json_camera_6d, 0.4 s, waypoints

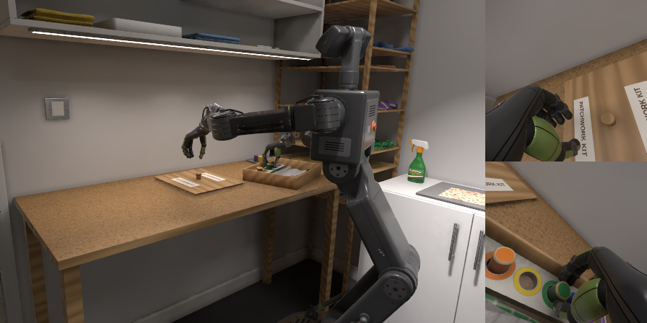R 140 8 1793, -17 93 32, -80 -32 50, 29, tips 14 24 124, 24 68 125, 6 69 125, -10 43 56, -22 42 51. L -204 -28 1543, -3 97 22, 91 12 -40, 31, tips 15 -24 124, 21 -70 125, 4 -70 126, -13 -70 122, -27 -72 109. Base. Camera 453, 3 -98 -22
{"right": {"position": [0.140, 0.008, 1.793], "rotation": [-0.569, 0.168, -0.805, -0.804, -0.321, 0.501], "gripper": 0.029, "thumb": [0.014, 0.024, 0.124], "index": [0.024, 0.068, 0.125], "middle": [0.006, 0.069, 0.125], "ring": [-0.010, 0.043, 0.056], "little": [-0.022, 0.042, 0.051]}, "left": {"position": [-0.204, -0.028, 1.543], "rotation": [0.419, -0.192, 0.888, 0.908, 0.117, -0.403], "gripper": 0.031, "thumb": [0.015, -0.024, 0.124], "index": [0.021, -0.070, 0.125], "middle": [0.004, -0.070, 0.126], "ring": [-0.013, -0.070, 0.122], "little": [-0.027, -0.072, 0.109]}, "base": [0.000, 0.000, 0.000]}

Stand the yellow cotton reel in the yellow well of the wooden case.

{"right": {"position": [0.141, -0.013, 1.788], "rotation": [-0.569, 0.168, -0.805, -0.804, -0.321, 0.501], "gripper": 0.033, "thumb": [0.015, 0.022, 0.125], "index": [0.024, 0.071, 0.125], "middle": [0.006, 0.071, 0.125], "ring": [-0.010, 0.042, 0.061], "little": [-0.022, 0.041, 0.055]}, "left": {"position": [-0.204, -0.028, 1.543], "rotation": [0.419, -0.192, 0.888, 0.908, 0.118, -0.403], "gripper": 0.031, "thumb": [0.015, -0.024, 0.124], "index": [0.021, -0.070, 0.125], "middle": [0.004, -0.070, 0.126], "ring": [-0.013, -0.070, 0.122], "little": [-0.027, -0.073, 0.109]}, "base": [0.000, 0.000, 0.000]}
